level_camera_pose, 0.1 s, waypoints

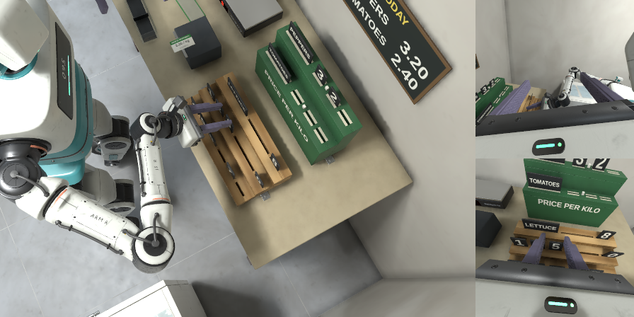R -27 1179 452, 70 61 37, 47 0 -88, 47. L -199 796 558, 42 20 -88, -81 -35 -47, 128. Base. Camera 1312, 1 96 27, 100 -2 0
R493795363570561537547500412047 L450699390542520412419465453128 B500500500

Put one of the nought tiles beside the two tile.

R487798363570561537547500412047 L450699389
